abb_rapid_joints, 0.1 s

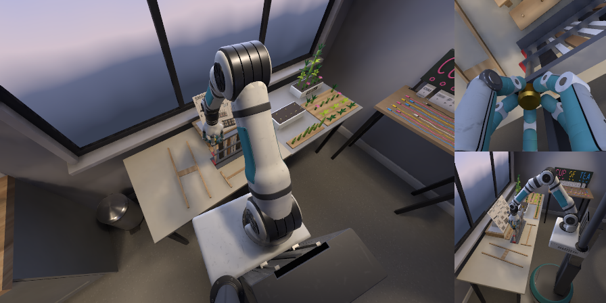R joints 1 35 109 0 36 167, 567 -10 256, 0 0 -100, -98 -19 0, 29, tips 0 -23 146, 19 -7 146, 13 18 146, -14 18 147, -22 -8 146. Torso joints 862. Base. Camera 7 158 1015, 50 -22 -83, -41 -91 0
MoveAbsJ [1.3,35.5,108.7,0.3,35.9,167.4], vmax, fine, tool0;
g_MoveTo 28.9;
Set_thumb [0.0,-22.6,146.1];
Set_index [19.4,-6.6,145.7];
Set_middle [12.6,18.0,146.0];
Set_ring [-13.7,18.1,146.7];
Set_little [-21.6,-7.5,146.4];
Set_torso [861.5];
Set_base [0.0,0.0,0.0];

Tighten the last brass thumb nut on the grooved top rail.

MoveAbsJ [1.3,35.4,108.7,0.3,35.9,167.3], vmax, fine, tool0;
g_MoveTo 36.0;
Set_thumb [0.0,-26.3,146.1];
Set_index [23.1,-7.5,145.7];
Set_middle [14.4,20.6,146.0];
Set_ring [-16.7,21.1,145.7];
Set_little [-24.6,-8.3,145.7];
Set_base [0.2,0.1,0.0];
